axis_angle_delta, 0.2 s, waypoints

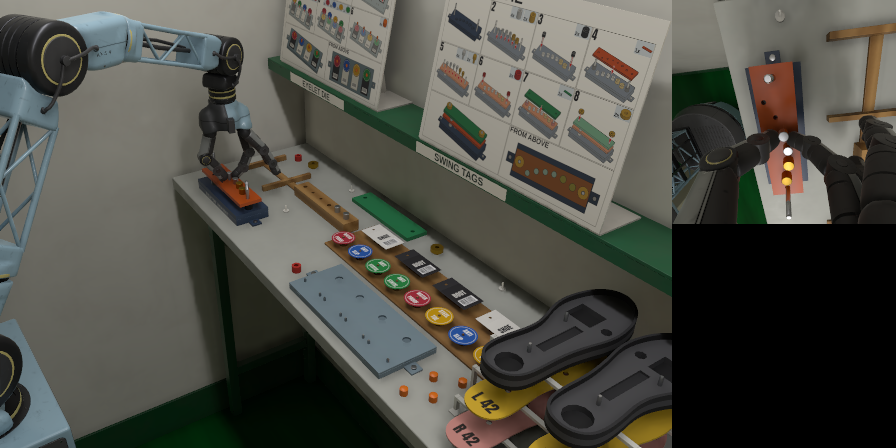R 705 314 74, 0 0 -100, 97 -23 0, 7, tips 0 -17 175, 30 104 172, 0 13 178, -30 102 172. Base. Camera 68 -1015 783, 50 70 -51, 81 -58 -1

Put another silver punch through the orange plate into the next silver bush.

position: 0.0 0.0 0.0; gripper: 0.5; index: 0.0 0.2 -0.1; middle: 0.0 0.0 0.0; ring: 0.0 0.4 -0.2
base: 0.0 0.0 0.0
